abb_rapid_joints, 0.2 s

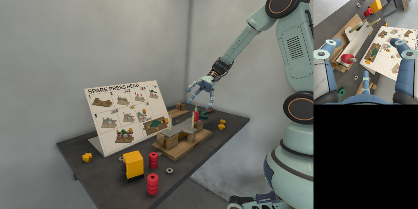R joints 33 5 124 62 68 -73, 382 -26 194, 35 68 -64, 92 -13 36, 125, tips 0 -70 147, 62 36 147, -61 35 147. Torso joints 188. Base. Camera 210 729 391, 44 -85 -29, -89 -46 1
MoveAbsJ [32.9,4.9,124.0,62.4,68.4,-72.7], vmax, fine, tool0;
g_MoveTo 124.9;
Set_thumb [0.0,-69.9,146.8];
Set_index [61.5,35.5,147.3];
Set_middle [-60.9,35.4,146.8];
Set_torso [187.7];
Set_base [0.0,0.0,0.0];

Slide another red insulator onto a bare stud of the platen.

MoveAbsJ [27.4,-1.0,126.3,64.6,65.0,-66.2], vmax, fine, tool0;
g_MoveTo 109.4;
Set_thumb [0.0,-64.9,146.8];
Set_index [52.5,30.5,146.3];
Set_middle [-50.9,29.4,146.8];
Set_base [0.1,0.1,0.0];
